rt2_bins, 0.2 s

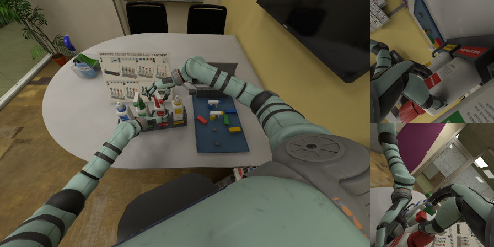R 501 -84 250, 8 41 -91, 18 89 42, 48, tips 10 8 104, 20 68 105, 6 69 105. L 527 -91 126, 83 -50 -25, 52 86 0, 50, tips 12 -8 105, 18 -71 105, 2 -70 105. Base. Head -24 53. Camera 103 -31 649, 49 -24 -84, -40 -92 3

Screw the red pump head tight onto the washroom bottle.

0 128 142 128 128 128 128 140 129 128 128 128 128 128 128 128 128 128 128 128 128 128 128 145 128 128 128 128 128 128 128 128 128 128 128 128 128 128
